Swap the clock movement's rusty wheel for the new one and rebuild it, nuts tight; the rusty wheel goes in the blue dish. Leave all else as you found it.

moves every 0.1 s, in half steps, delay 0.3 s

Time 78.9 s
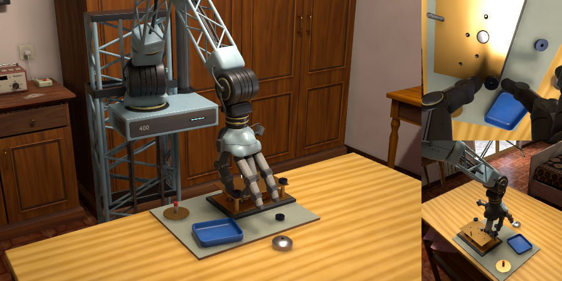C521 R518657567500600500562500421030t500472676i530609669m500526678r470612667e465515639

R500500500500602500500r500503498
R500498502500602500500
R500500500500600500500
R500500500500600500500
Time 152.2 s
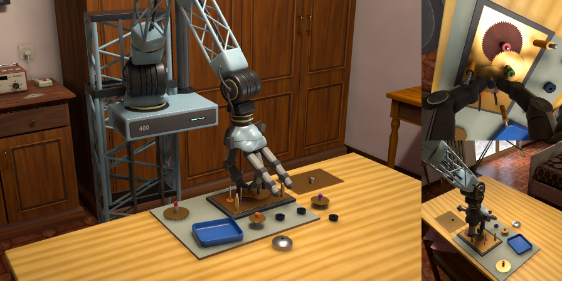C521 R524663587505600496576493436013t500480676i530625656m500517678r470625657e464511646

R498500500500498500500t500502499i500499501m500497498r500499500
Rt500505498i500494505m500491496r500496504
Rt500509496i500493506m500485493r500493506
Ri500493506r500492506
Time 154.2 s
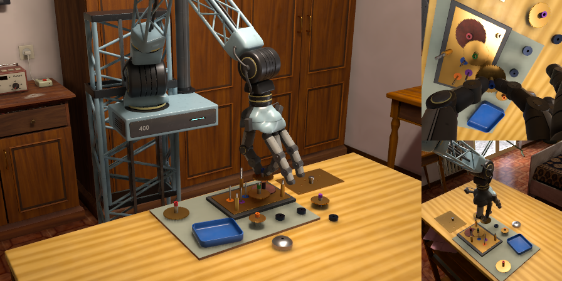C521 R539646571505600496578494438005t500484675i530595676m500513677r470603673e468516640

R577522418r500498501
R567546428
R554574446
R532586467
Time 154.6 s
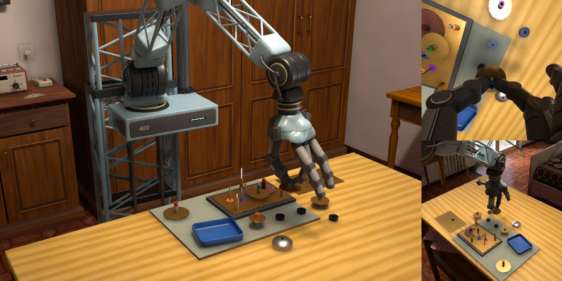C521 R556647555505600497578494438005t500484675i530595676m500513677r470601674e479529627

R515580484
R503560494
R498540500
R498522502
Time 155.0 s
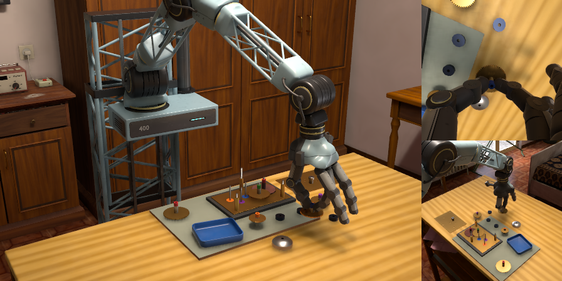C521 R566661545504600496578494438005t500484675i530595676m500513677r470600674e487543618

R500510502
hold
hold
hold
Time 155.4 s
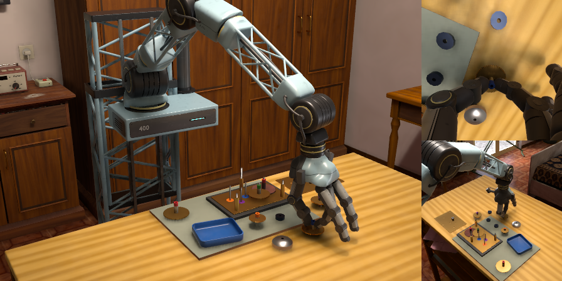C521 R566668544505600496578493438005t500484675i530595676m500513677r470600675e488545617

Rt500505498m500492497
R500502500500502500500t500499500m500499500
R500502500500504500500m500501500
R498502502500504500500t500499500e495502495
R498502502500504500500t500499500m500501500e495502495
R498498500e498500498
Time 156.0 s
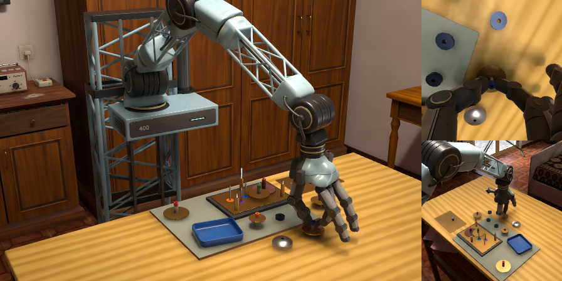C521 R566668544505600495578493438006t500484675i530595676m500513678r470600675e488545617

R500490500500502500500t500495500i500502499m500505500r500502499
R502480500t500493500i500515492m500507500r500513492
R500472500t500495500i500517491m500505500r500515491
R500466502i500516490r500514490
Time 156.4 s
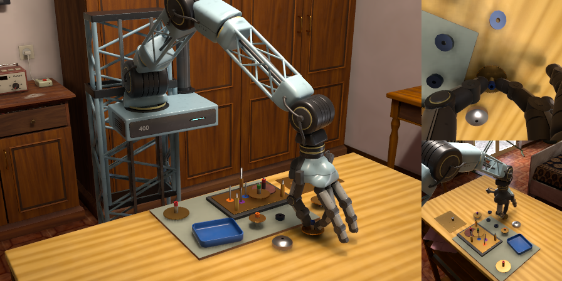C521 R565668544505600495576493436010t500482675i530595676m500515678r470600674e488544617

R492450513500504500500i500515489r500511491
R479436527500510500500i500513490r500510492
R461440552500520500500i500509493r500508493
R445460574502530500500i500505496
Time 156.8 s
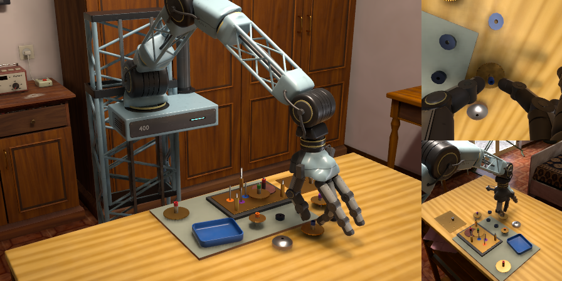C521 R565663545505600495576493435021t500477676i530612667m500521678r470615665e486541620

R436480586502536500500i500503498r500501499
R434492590502538502500r500505496
R434498590502538502500r500505496
R434500590502538502500
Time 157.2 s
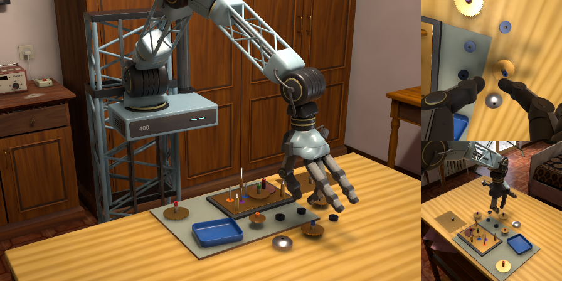C521 R557652556505600494564493424021t500477676i530623658m500521678r470620661e480526632

R434502590502538500500
R436508586502536500500
R450516568502528502500
R465522549502520502500
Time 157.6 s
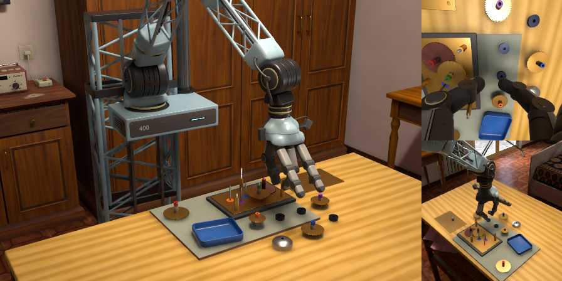C521 R545652572503600493545492411021t500477676i530625657m500521678r470625657e477516643

R482518523
hold
hold
R502500498500500500500
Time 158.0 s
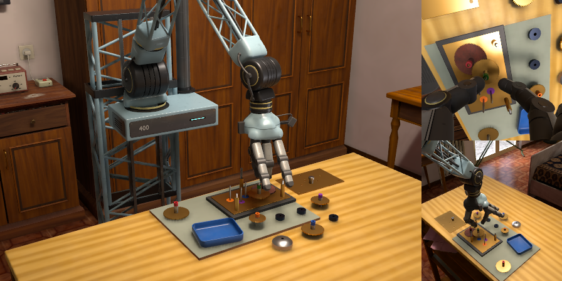C521 R535655586502600493526493404021t500477676i530625657m500521678r470623658e474510653

hold
R500500500
R500508500500502500500
R500522500500508500500
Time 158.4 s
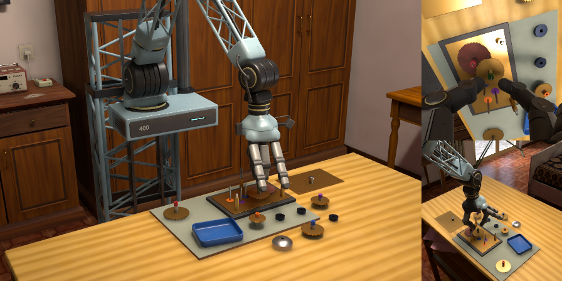C521 R534656587502600493524493403021t500477676i530625657m500521678r470623658e474510653

R500532500500510500500
R500534500
R498526500e503510482
hold
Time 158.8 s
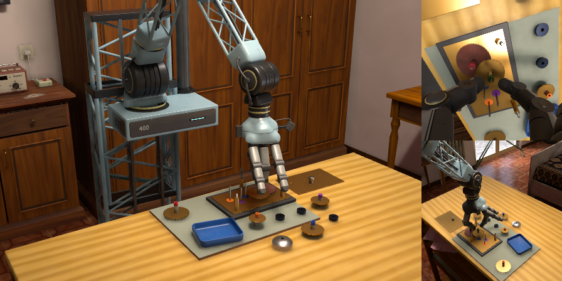C521 R534660587501600493520493402021t500477676i530625657m500521678r470623658e476511652

hold
hold
hold
Rt500501500m500499500
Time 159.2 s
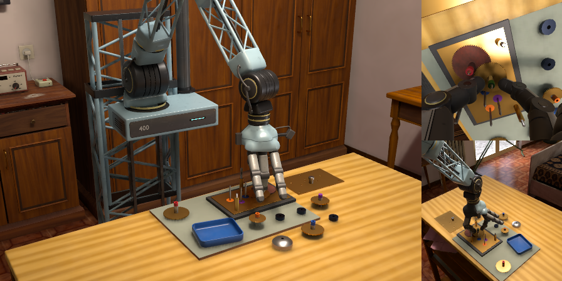C521 R534663586501600493520493402021t500477676i530625657m500521678r470623658e476512649

R500500502500498500500t500504500m500495500
R500500502500496500500
R500500500500496500500t500504500m500495500
R500500500500496500500t500504500m500495500
R500500500500496500500t500504500m500495500
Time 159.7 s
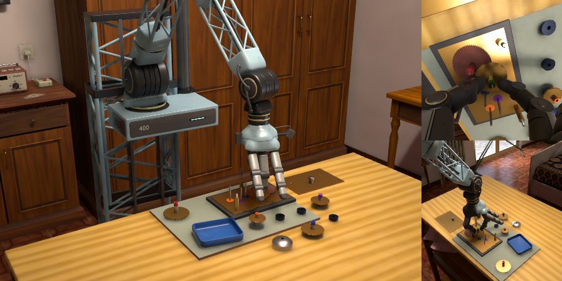C521 R534663587501600493521493402017t500478676i530625657m500518678r470623658e476512649

R500500500500496500500t500504500m500495500
Rt500501501m500500499
Rt500503499i500499501m500494497r500500499
Rt500507497i500495504m500488495r500497503
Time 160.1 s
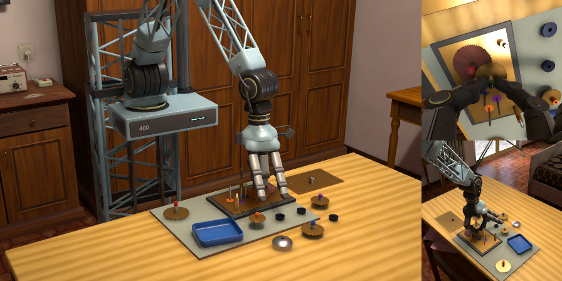C521 R534663587501600493524493403008t500482676i530625657m500514679r470623658e476512649

Rt500510495i500491507m500483493r500493506
Rt500509496i500492507r500492506
Rt500509496i500492506r500491507
R500490500i500492506r500493505
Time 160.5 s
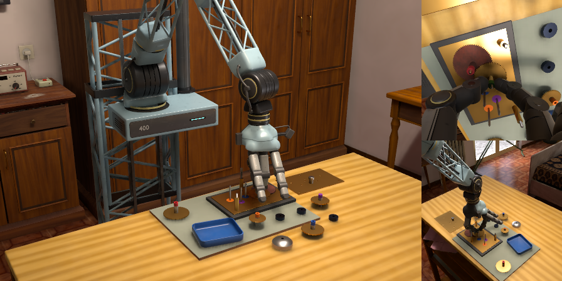C521 R534663587501600493524493403006t500484675i530620661m500513678r470619662e476512649

R500476500i500492505r500493504
R500462500i500492505r500496502
R500456500i500492505r500495503
R500454500i500492505r500493504
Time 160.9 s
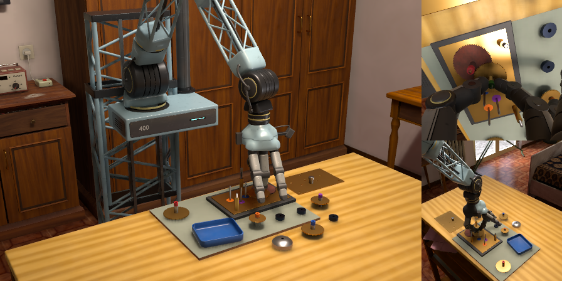C521 R534662587501600493524493403005t500484675i530611668m500512678r470611668e476512649

R500454500
R514456502
R539460507r500496502
R568472516502498500500
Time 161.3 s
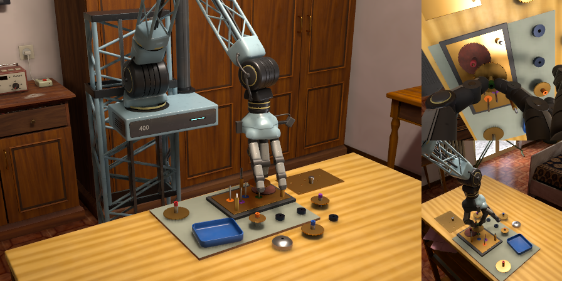C521 R534653587502600493524493403005t500484675i530602673m500512678r470603673e473509653

R592484520
R602494522r500498501
R606498522
R606502522
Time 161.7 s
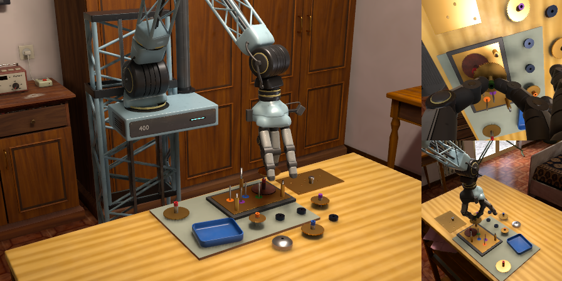C521 R543646589502600494524493403005t500484675i530600675m500512678r470599675e474508656

R606502522
R604514522
R598530523
R580556518
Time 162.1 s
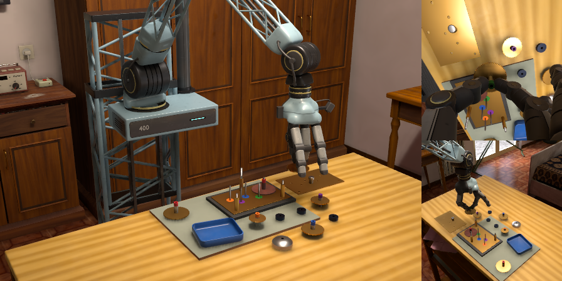C521 R564646593501600494525494403005t500484675i530600675m500512678r470597676e484513654

R556578514
R531582507
R510570502
R500550500e513520482
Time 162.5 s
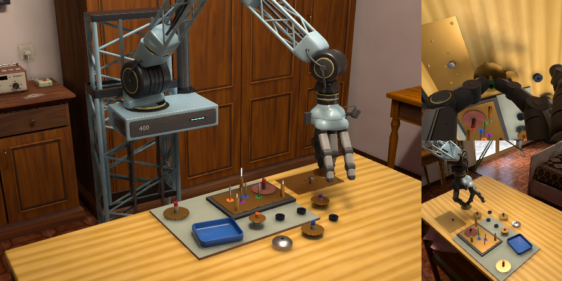C521 R582654597501600494525494403005t500484675i530600675m500512678r470597676e497521652

R498534500e506514487
R498520500e503508492
R500508500e500502498
hold
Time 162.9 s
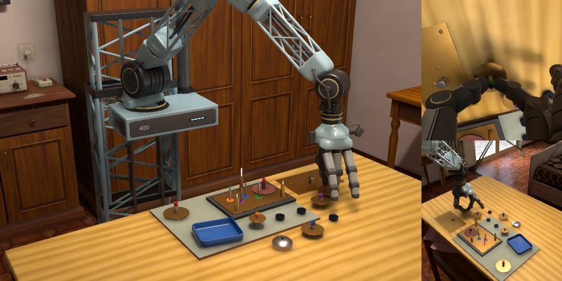C521 R585667598501600493525493403005t500484675i530600675m500512678r470597676e505528648

hold
hold
R498502500500502500500t500507498m500489496r500499500
R498502500500504500500t500502499m500496499
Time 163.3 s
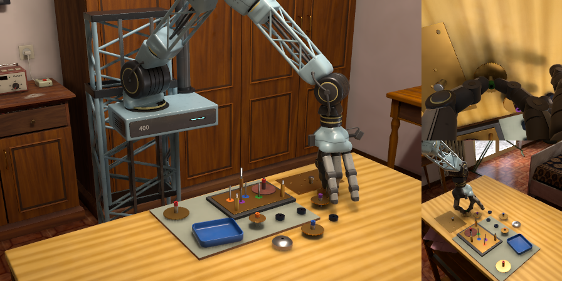C521 R585668598502600493525493403005t500484675i530600675m500512677r470597676e505529647

Rt500499500m500501500r500501500
R500502500500504500500r500501500
Rt500499500
R500500500500504500500t500499500m500501500
R500490500t500497500m500503500
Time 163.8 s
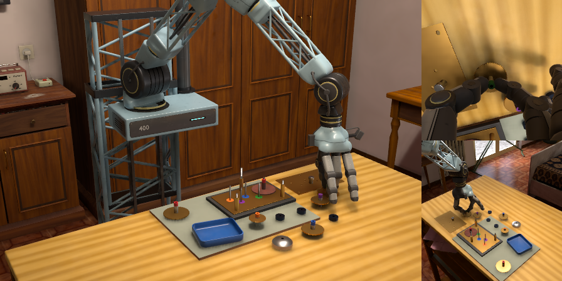C521 R585668598502600493523493403008t500483675i530600675m500514678r470598675e505528647

R500480500500500500500t500494500i500508495m500507500r500509495
R500470500500498500500i500514491r500515491
R496464499t500497500i500518487m500504500r500520487
R480448499i500514490r500517487
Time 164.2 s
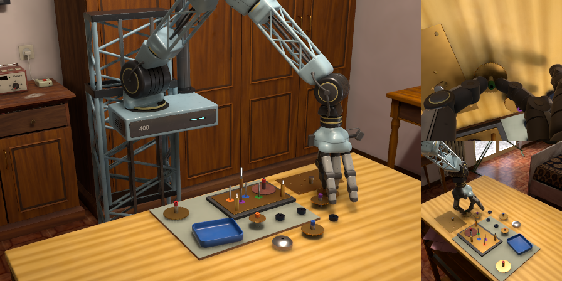C521 R585668598501600493521493402011t500481675i530600675m500515678r470598676e505528648

R458436499i500512491r500512490
R423442497500504500500r500507494
R395464496500506500500i500504496r500505496
R381486496502508500500
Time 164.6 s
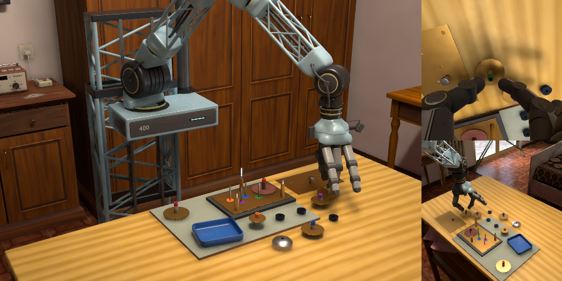C521 R583659598501600493522493403021t500477675i530618662m500521678r470618662e499522651

R377494495502508502500i500501499
R377502495500506502500
R383506496500506502500i500503497
R403516497i500504496
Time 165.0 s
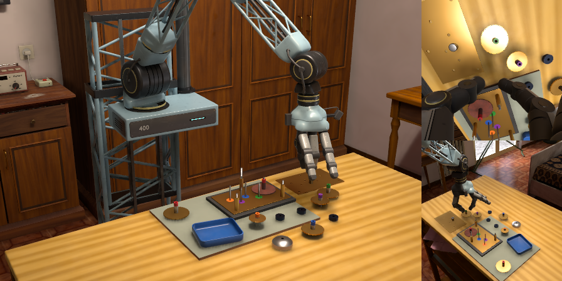C521 R565653597502600493518493402021t500477675i530621660m500521678r470625657e489514655

R431524498502504500500i500504496
R465520500
R488508500
R498500500500500502500
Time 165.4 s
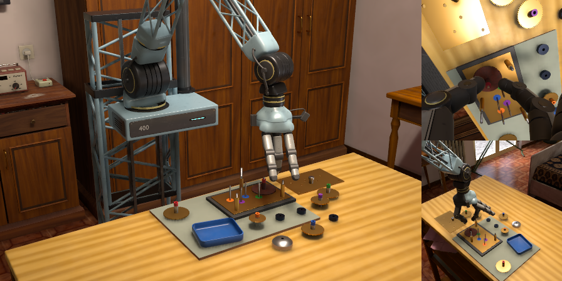C521 R541655596501600493514493401021t500477675i530621661m500521678r470625657e477508658

hold
hold
R500514500500506500500
R500528500500510500500
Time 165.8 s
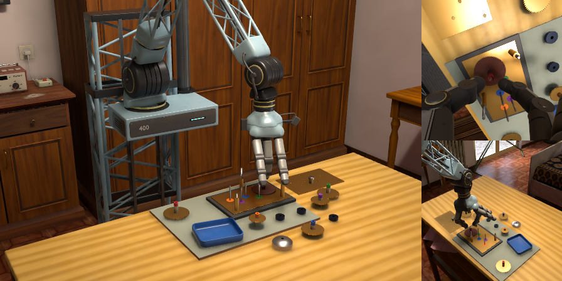C521 R538656596501600493513493401021t500477675i530621660m500521678r470625657e476508658

R500538500
R502532500
R500520502
hold
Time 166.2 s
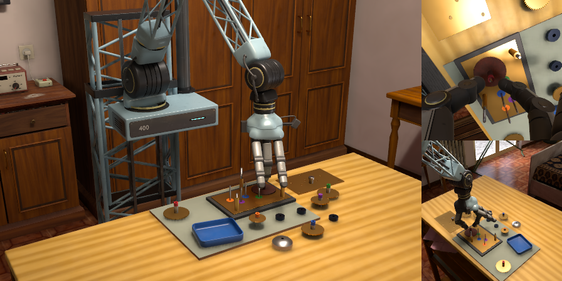C521 R538659596501600493510493401021t500477675i530621660m500521678r470625657e478509657

hold
hold
hold
Rt500503500i500503497m500497500
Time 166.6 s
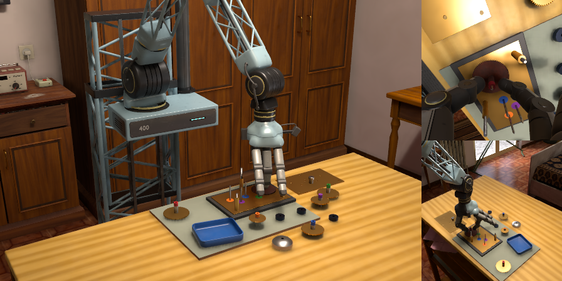C521 R538664596500600493509493401021t500477675i530621660m500521678r470625657e480511655

R500498500500498500500t500504500m500495500
hold
R500500500500496500500t500504500m500495500
Rt500504500m500495500
R500500500500496500500t500504500m500495500
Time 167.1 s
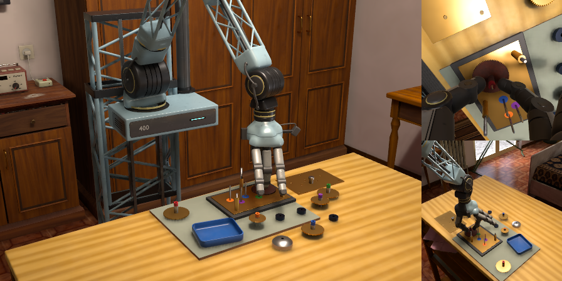C521 R538663596501600493509493401017t500479675i530621661m500519678r470625657e480511655

R500500500500496500500t500504500m500500499
Rt500501499m500496498
R500500500500498500500t500506497i500502499m500488495r500495504
Rt500510495i500498502m500481492r500493506
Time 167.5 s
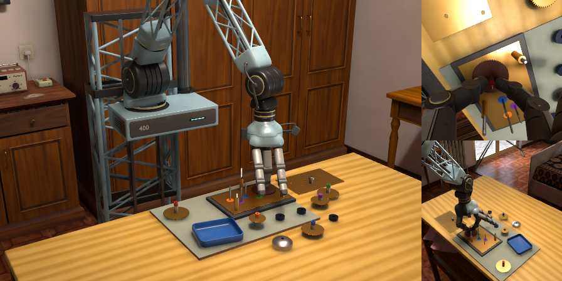C521 R538663596501600493512493401008t500483676i530620661m500514679r470625657e480511655

Rt500512495i500493505m500480491r500493506
Ri500492506r500492506
Ri500492506r500492506
R500490500i500492505r500492506
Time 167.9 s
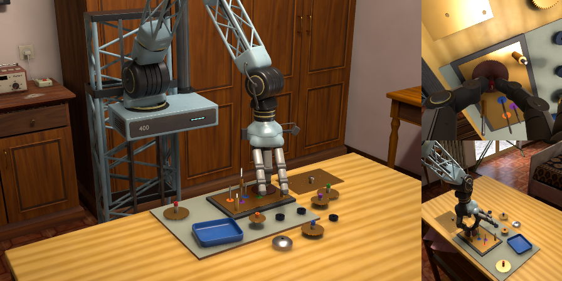C521 R538664596501600493513493401006t500484675i530621661m500513677r470621660e480511654

R500474500i500492505r500492505
R500460500i500492505r500492505
R500450500i500492505r500492505
R498448500i500493504m500485494r500492505
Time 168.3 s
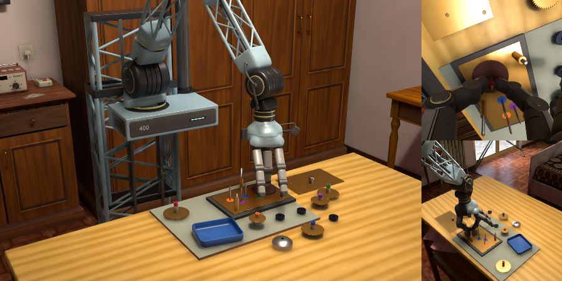C521 R538663596501600493513493401005t500484675i530611668m500512677r470612667e480511655

R500456500t500506498i500496502m500490496r500493504
R492460486t500507497m500488495r500496502
R478464462t500498502i500525482m500504503r500524483
R461470432t500500502m500501503r500526482
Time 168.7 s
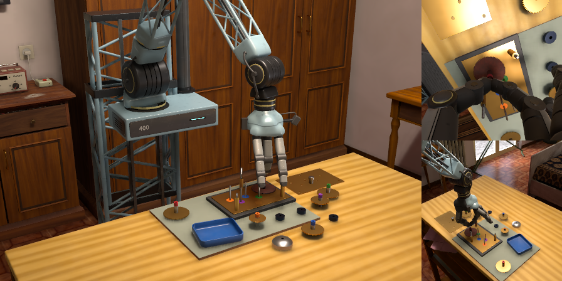C521 R538655596501600493513493401000t500489673i530601674m500505674r470603673e476507659

R446484412500502500500e474510463
R442494401t500503501
R454500423t500505500
R478500464t500505498i500499501m500492497r500499500
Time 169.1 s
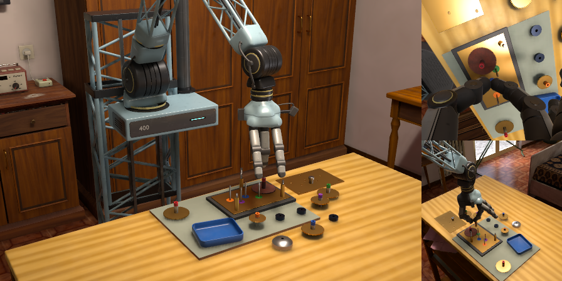C521 R533647587501600493513493401000t500486675i530620660m500508678r470621660e471507657

Rt500503498i500495505m500494497r500496504
R502500502t500503498i500494505r500494505
R503500507500500500500t500502499m500496498
R514500525t500497500i500499500m500503500r500499500
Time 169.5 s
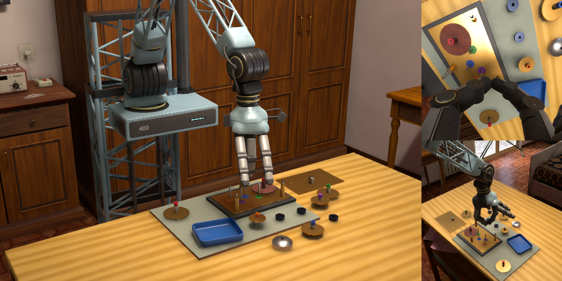C521 R526646575501600493513493401000t500488676i530624657m500508678r470623658e469508652

R528498548t500491500i500505496m500511500r500504496
R543498570t500489500i500506495m500513500r500506495
R547508581i500505496
R545526581
